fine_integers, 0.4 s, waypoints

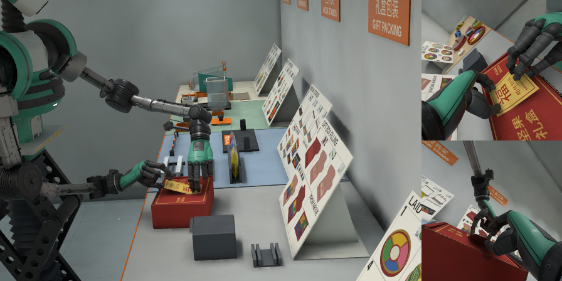R 391 53 106, 90 0 -43, 43 -8 90, 17, tips 15 31 125, 24 63 125, 6 63 125, -10 40 66, -22 40 59. L 482 53 90, 0 0 -100, 1 100 0, 36, tips 16 -21 125, 23 -72 125, 6 -73 125, -10 -40 66, -21 -39 60. Base. Camera 676 -1645 697, -8 96 -26, 100 7 -6
39069,5288,10633,16007,14839,10111,1699,1539,3096,12473,2406,6293,12545,609,6296,12477,-982,4007,6612,-2173,3962,5911,48150,5256,9003,126,31407,-27,3618,1582,-2122,12452,2338,-7193,12507,637,-7286,12530,-992,-4005,6629,-2094,-3909,6000,0,0,0

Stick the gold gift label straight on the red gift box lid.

38057,5384,10569,16014,14860,10097,1562,1538,3273,12371,2410,6298,12483,607,6355,12476,-982,4009,6626,-2159,3962,5916,48157,5352,8664,97,31438,41,3621,1438,-2229,12407,2341,-7188,12509,633,-7343,12576,-996,-4002,6632,-2064,-3913,6011,8,1,1
